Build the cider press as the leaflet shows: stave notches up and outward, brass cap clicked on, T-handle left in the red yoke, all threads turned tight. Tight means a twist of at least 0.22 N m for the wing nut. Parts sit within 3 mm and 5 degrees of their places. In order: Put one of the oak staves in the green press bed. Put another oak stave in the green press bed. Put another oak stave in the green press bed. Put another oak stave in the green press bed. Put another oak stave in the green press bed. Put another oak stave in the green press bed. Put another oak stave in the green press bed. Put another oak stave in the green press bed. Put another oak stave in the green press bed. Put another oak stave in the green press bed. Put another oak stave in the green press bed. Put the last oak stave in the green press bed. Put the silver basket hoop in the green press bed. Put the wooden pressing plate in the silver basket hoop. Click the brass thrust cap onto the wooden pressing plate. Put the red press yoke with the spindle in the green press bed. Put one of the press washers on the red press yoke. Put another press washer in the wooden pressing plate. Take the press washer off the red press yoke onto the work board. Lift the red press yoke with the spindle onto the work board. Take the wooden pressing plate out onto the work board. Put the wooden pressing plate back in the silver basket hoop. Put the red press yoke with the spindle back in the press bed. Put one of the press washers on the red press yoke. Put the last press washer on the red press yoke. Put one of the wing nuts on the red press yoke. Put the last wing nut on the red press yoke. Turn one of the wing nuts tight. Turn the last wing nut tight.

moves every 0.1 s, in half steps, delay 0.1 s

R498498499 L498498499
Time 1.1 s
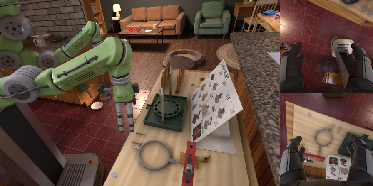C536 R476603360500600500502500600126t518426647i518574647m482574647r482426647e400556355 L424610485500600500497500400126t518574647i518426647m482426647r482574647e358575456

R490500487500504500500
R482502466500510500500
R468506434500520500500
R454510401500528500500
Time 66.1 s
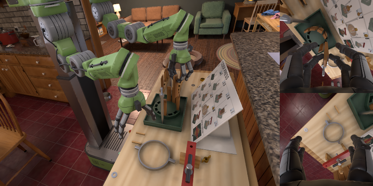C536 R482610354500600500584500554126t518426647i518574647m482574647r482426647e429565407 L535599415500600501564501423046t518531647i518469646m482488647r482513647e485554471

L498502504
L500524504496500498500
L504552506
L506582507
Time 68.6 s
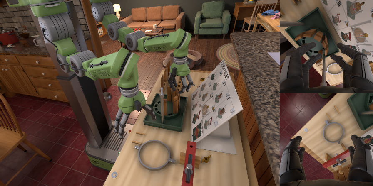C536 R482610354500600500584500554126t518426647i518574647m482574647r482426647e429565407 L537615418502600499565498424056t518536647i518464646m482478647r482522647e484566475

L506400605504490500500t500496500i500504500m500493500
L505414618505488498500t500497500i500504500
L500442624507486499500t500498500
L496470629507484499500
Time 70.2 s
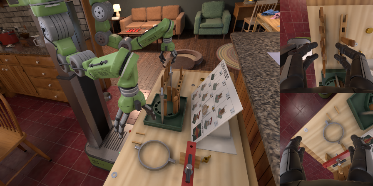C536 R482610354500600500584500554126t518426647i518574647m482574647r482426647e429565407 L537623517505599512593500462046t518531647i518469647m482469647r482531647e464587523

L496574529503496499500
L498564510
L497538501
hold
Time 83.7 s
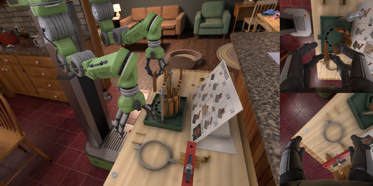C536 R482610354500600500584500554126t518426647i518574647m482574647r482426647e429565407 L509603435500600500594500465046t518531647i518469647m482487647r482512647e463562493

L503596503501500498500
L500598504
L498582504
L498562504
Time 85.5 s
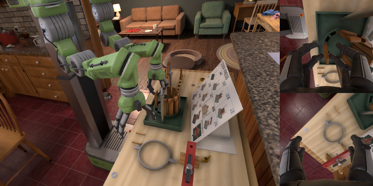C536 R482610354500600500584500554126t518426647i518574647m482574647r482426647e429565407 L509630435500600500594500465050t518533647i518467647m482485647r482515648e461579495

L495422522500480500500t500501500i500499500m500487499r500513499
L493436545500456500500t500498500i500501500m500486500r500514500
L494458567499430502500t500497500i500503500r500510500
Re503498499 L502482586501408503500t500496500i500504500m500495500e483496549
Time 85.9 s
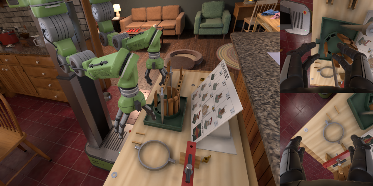C536 R482610354500600500584500554126t518426647i518574647m482574647r482426647e429565407 L508616441501600500599499486053t518534647i518465647m482472647r482528647e460572498

L514494593501396503500
L535504594501390503500
L554506591501388503500
L569508587502388501500
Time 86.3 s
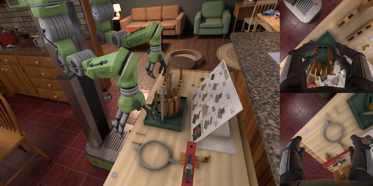C536 R482610354500600500584500554126t518426647i518574647m482574647r482426647e429564407 L513615459500600499583500555047t518531647i518468647m482469647r482531647e457571508

L576508586500390500500
L579508583500390500500
L577508582500392500500
L579508583500390500500
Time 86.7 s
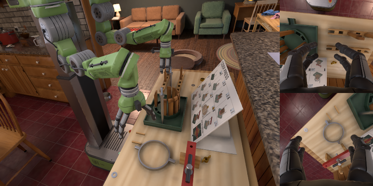C536 R482610354500600500584500554126t518426647i518574647m482574647r482426647e429564407 L529617475499600499520501598047t518531647i518468647m482469647r482531647e462568513

L579510583501392498500
L579512583501390498500
L578514580501392498500
L575520577501396498500
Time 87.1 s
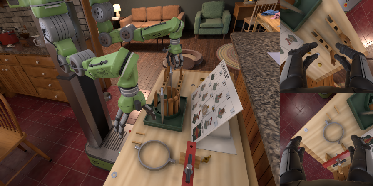C536 R482610354500600500584500554126t518426647i518574647m482574647r482426647e429564407 L546619491499600499446500584046t518531647i518468647m482469647r482531647e472565516

L568532569501406498500
L549550552501430498500
L529564533501458498500
L513570515501480498500
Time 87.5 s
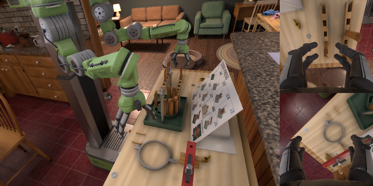C536 R482610354500600500584500554126t518426647i518574647m482574647r482426647e429565407 L558628504499600500408499540046t518531647i518468647m482469647r482531647e482563519

L503564503
L498540499
hold
hold
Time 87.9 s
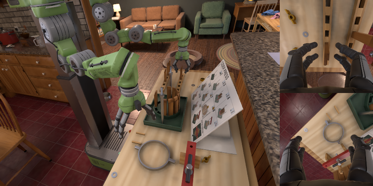C536 R482610354500600500584500554126t518426647i518574647m482574647r482426647e429564407 L560638505499600500406499534046t518531647i518468647m482469647r482531647e485568520

Le496540500
hold
hold
L496498498
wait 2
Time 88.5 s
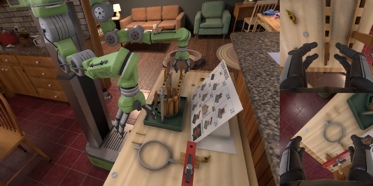C536 R482610354500600500584500554126t518426647i518574647m482574647r482426647e429564407 L560638505500600500406500535046t518531647i518468647m482469647r482531647e484568520

hold
Lm500511501r500489501
Lm500513500r500487500
Lm500514499r500486499
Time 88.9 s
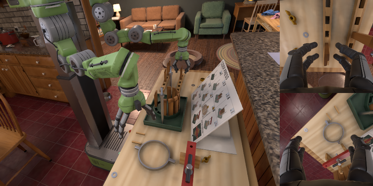C536 R482610354500600500584500554126t518426647i518574647m482574647r482426647e429564407 L559638504500600500406500535046t518531647i518468647m482474648r482526648e484568520

Lm500515497r500485497
Lm500515497r500485497
Lm500513497r500487497
Lm500515495r500485495
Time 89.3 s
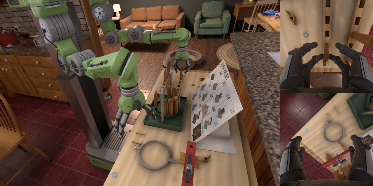C536 R482610354500600500584500554126t518426647i518574647m482574647r482426647e429564407 L560638504500600500406500535046t518531647i518468647m482487647r482513647e484568520

Lm500515494r500485494
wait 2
L497476501e500498500
L496452498e498496499
Re503500499 L490432493499504497500e492498499
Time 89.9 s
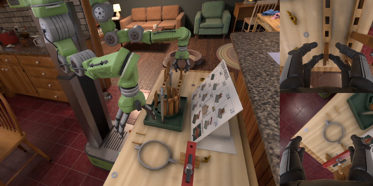C536 R482610354500600500584500554126t518426647i518574647m482574647r482426647e429565407 L559635504500600500406500535046t518531647i518468647m482488647r482513647e484568520

L475432482500510500500e485492494
L452440461500522500500e468492488
L428454440500534500500e453502484
Re503500499 L409470425499544502500e441522481
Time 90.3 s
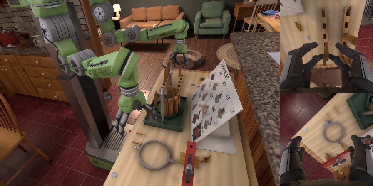C536 R482609354500600500584500554126t518426647i518574647m482574647r482426647e429564407 L553623499501600500410501545046t518531647i518468647m482488647r482513647e479567519

L400480414501548503500
L397486411501550503500
L398486409501550503500
L401486408499550502500
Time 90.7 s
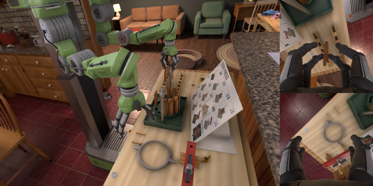C536 R482610354500600500584500554126t518426647i518574647m482574647r482426647e429564407 L533619482502600500430501571046t518531647i518468647m482488647r482512647e466570515

L407482404499550502500
L425472403499548502500
L446460404499544502500
L473442403499542502500
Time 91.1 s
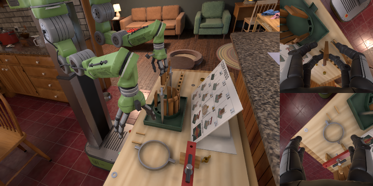C536 R482610354500600500584500554126t518426647i518574647m482574647r482426647e429564407 L516614463502600500458501591046t518531647i518468647m482488647r482512647e457571511

L489430406499538502500
L498432425499530502500
L499450452499520502500
L499472478
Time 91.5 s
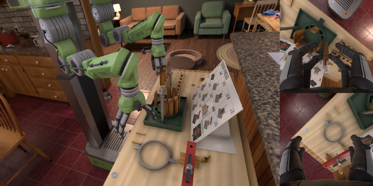C536 R482610354500600500584500554126t518426647i518574647m482574647r482426647e429564407 L514602445500600500481500598046t518531647i518468647m482488647r482512647e462562500

hold
L498498504498500499500
L498498504
L499504502
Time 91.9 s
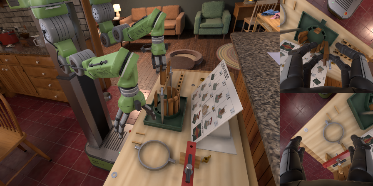C536 R482610354500600500584500554126t518426647i518574647m482574647r482426647e429564407 L514599443500600500483500599046t518531647i518468647m482488647r482512647e464559498

L501526494
L504554486500502500500
L505582485
L503598488
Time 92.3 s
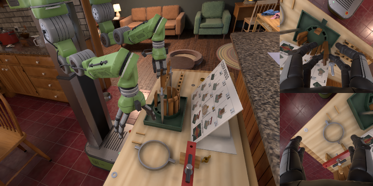C536 R482610354500600500584500554126t518426647i518574647m482574647r482426647e429564407 L515607441500600500484500599046t518531647i518468647m482488647r482512647e464563497

L502596496
L499582502
L498562504
L499546502
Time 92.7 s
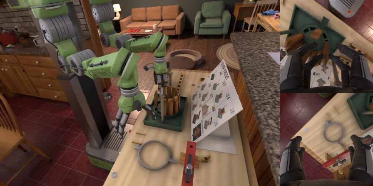C536 R482610354500600500584500554126t518426647i518574647m482574647r482426647e429564407 L515625440500600500484500599046t518531647i518468647m482488647r482512647e464573496

L499536502
L499532502
L498520504
hold
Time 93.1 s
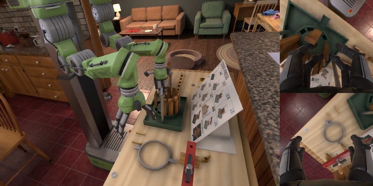C536 R482610354500600500584500554126t518426647i518574647m482574647r482426647e429564407 L515633439500600500484500599046t518531647i518468647m482488647r482512647e464578497

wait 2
Lm500511496r500489496
Lm500504499r500496499
L499498502t500501500i500499500m500499500r500501500
L499494502t500502500i500498500m500499500r500501500
Re503498499 L499474502t500503500i500497500m500498500r500502500e504502495
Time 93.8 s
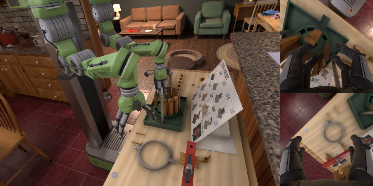C536 R482610354500600500584500554126t518426647i518574647m482574647r482426647e429564407 L515633440500600500484500599047t518531647i518468647m482487647r482514647e463578497

L500448504500498500500t500503500i500497500m500498500r500502500e507490494
L505416509500492500500t500504500i500496500m500494500r500506500
L514396517500482500500t500502500i500498500m500489500r500511500
L532398532500464500500t500499500i500501500m500486500r500514500
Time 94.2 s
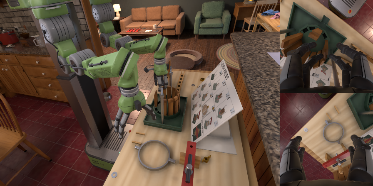C536 R482609354500600500584500554126t518426647i518574647m482574647r482426647e429563407 L516623440501600500482501598054t518535647i518465647m482483647r482517647e464575497

L553412543499450502500t500497500i500503500
L575442553501442503500t500496500i500504500
L587470560502442501500t500497500i500504500
L574492570500446500500t500498500
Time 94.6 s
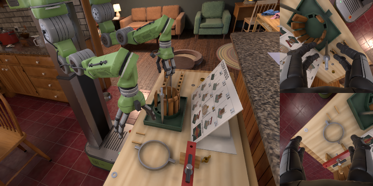C536 R482610354500600500584500554126t518426647i518574647m482574647r482426647e429564407 L526606447500600499453501588050t518533647i518467647m482470647r482530647e470563498

L551506583500454500500
Re503498499 L520520607500458500500e493524551
L497530626501460498500
L479542633501462498500
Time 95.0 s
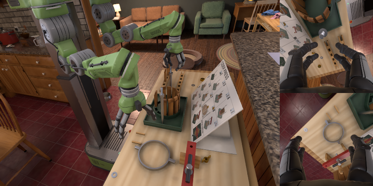C536 R483610354500600500584500554126t518426647i518574647m482574647r482426647e429563408 L538607464500600500425500567046t518531647i518469647m482470647r482531647e474562504

L473548630500466500500
L470562622501468503500
L471572612502470501500
L474580585502478501500
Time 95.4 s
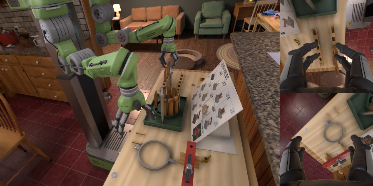C536 R482609354500600500584500554126t518426647i518574647m482574647r482426647e429563407 L534617490500600499411501545046t518531647i518469647m482470647r482531647e463570518

L479582557502486501500
L488576527
L494566508
L497538501
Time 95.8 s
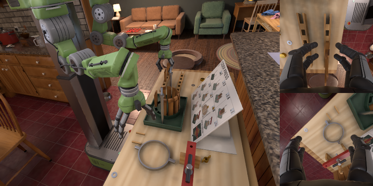C536 R482610354500600500584500554126t518426647i518574647m482574647r482426647e429563407 L530633502500600499406500535046t518531647i518469647m482470647r482531647e456579523

L499514502
hold
hold
L497498501
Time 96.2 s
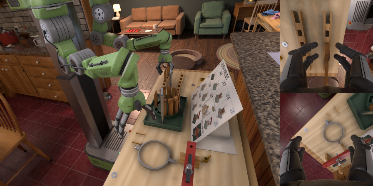C536 R482610354500600500584500554126t518426647i518574647m482574647r482426647e429563407 L530638503500600500406500535046t518531647i518469647m482470647r482531647e456582524

hold
Lm500511501r500489501
Lm500514499r500486499
Lm500515498r500485498
Lm500515497r500485497
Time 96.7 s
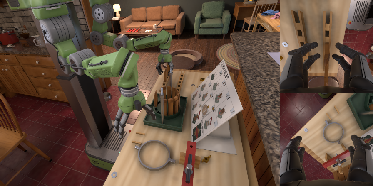C536 R482610354500600500584500554126t518426647i518574647m482574647r482426647e429563407 L530638502500600500406500535046t518531647i518469647m482477648r482523648e456582524

Lm500514497r500486497
Lm500513497r500487497
Lm500515495r500485495
hold
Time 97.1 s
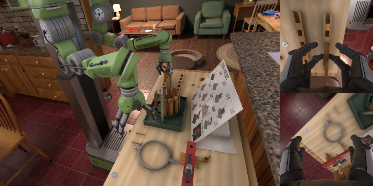C536 R482610354500600500584500554126t518426647i518574647m482574647r482426647e429563407 L530638502500600500406500535046t518531647i518469647m482488647r482513647e456582524

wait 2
L497476501
L496450498
L494434489500502500500
L488436473500506500500
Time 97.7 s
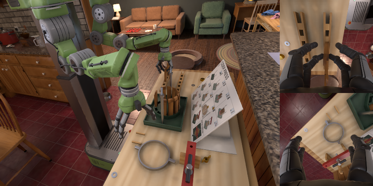C536 R482610354500600500584500554126t518426647i518574647m482574647r482426647e429563407 L530634502500600500406500535046t518531647i518469647m482488647r482513647e456580524

L478444440500512500500
L469456408500516500500
L460466386500520500500
L455472380499524502500
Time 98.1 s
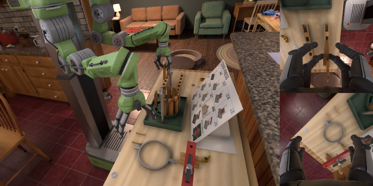C536 R482610354500600500584500554126t518426647i518574647m482574647r482426647e429563407 L526622491501600500409501542046t518531647i518469647m482488647r482513647e456576520

L451470378499526502500
L448466379499524502500
L445458382499524502500
L446452384497526501500
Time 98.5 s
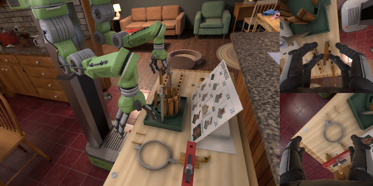C536 R482610354500600500584500554126t518426647i518574647m482574647r482426647e429563407 L516616466500600501418500557046t518531647i518469647m482488647r482513647e457573512

L454444392498528499500
L463440401498528499500
L478442425497524501500
L494452454497518501500
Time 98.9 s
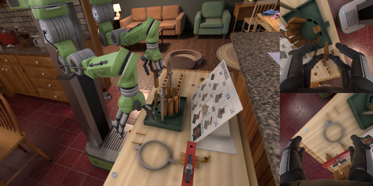C536 R482610354500600500584500554126t518426647i518574647m482574647r482426647e429563407 L506606443501600501430500571046t518531647i518469647m482488647r482513647e459564500

L502472481497510501500
L502488496
hold
hold
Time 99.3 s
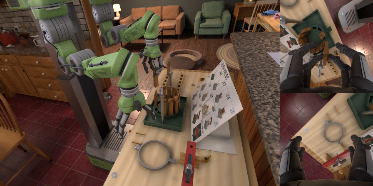C536 R482610354500600500584500554126t518426647i518574647m482574647r482426647e429563408 L506599437500600500436500577046t518531647i518469647m482488647r482513647e461559495

hold
hold
hold
L500500504
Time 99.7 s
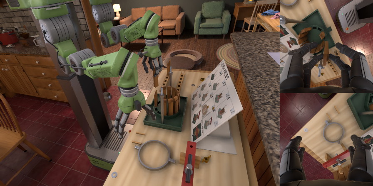C536 R482610354500600500584500554126t518426647i518574647m482574647r482426647e429563407 L506599437500600500436500577046t518531647i518469647m482488647r482513647e461560495

hold
hold
hold
L504522495
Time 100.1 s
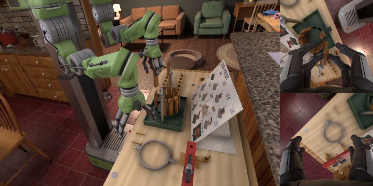C536 R482610354500600500584500554126t518426647i518574647m482574647r482426647e429563408 L506600437500600500436500577046t518531647i518469647m482488647r482513647e461560495

L511550490500502500500
L514582489
L512598492
L505598498
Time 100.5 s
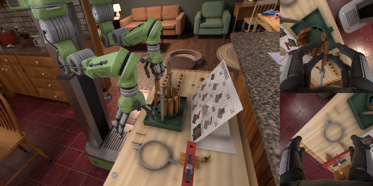C536 R482610354500600500584500554126t518426647i518574647m482574647r482426647e429563407 L508609435499600500437499577046t518531647i518469647m482488647r482513647e462565494

L501582503499500497500
L498562504
L498546504
L499538502
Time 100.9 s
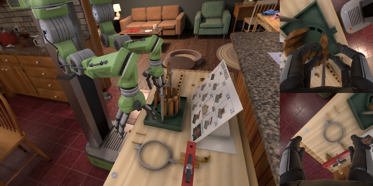C536 R482610354500600500584500554126t518426647i518574647m482574647r482426647e429563408 L509626434500600501437499577046t518531647i518469647m482488647r482513647e462575494

L499532502
L499520502
hold
hold
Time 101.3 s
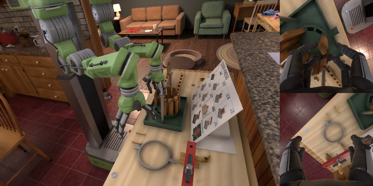C536 R482610354500600500584500554126t518426647i518574647m482574647r482426647e429563407 L509633434500600500437500577046t518531647i518469647m482488647r482513647e461578495

hold
L498498504
hold
L498498504
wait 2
L498496504m500507497r500493497
Lm500501500r500499500
